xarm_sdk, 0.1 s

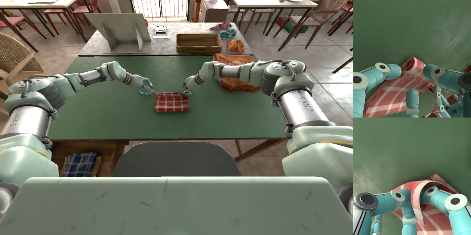R 629 -35 831, 17 55 -82, -96 -10 -27, 0, tips 0 -9 144, 7 6 143, -6 -1 142. L 628 157 849, 21 -62 -75, 95 -6 31, 34, tips 0 25 147, 22 -12 147, -22 -12 147. Base. Head 0 58. Camera 96 1 1389, 53 0 -85, 0 -100 0
right.set_servo_cartesian([629.1, -35.4, 830.7, -161.8, 30.4, -74.5])
right.set_gripper_position(1)
right.move_thumb(0.0, -8.6, 143.6)
right.move_index(7.3, 6.0, 143.5)
right.move_middle(-6.3, -1.1, 141.6)
left.set_servo_cartesian([627.5, 156.9, 848.9, 157.9, 35.5, 73.3])
left.set_gripper_position(203)
left.move_thumb(0.0, 25.0, 146.6)
left.move_index(21.7, -12.5, 146.5)
left.move_middle(-21.6, -12.3, 146.8)
base.move(0.0, 0.0, 0.0)
head.move(0.0, 58.0)

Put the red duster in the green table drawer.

right.set_servo_cartesian([628.2, -37.9, 838.3, -161.8, 30.4, -74.5])
right.set_gripper_position(164)
right.move_thumb(0.0, 14.1, 127.8)
right.move_index(-21.6, -12.6, 117.1)
right.move_middle(21.3, -12.2, 117.9)
left.set_gripper_position(204)
left.move_thumb(0.0, 25.1, 146.6)
left.move_index(21.1, -12.0, 146.5)
left.move_middle(-21.7, -12.2, 146.8)
head.move(-0.2, 57.9)
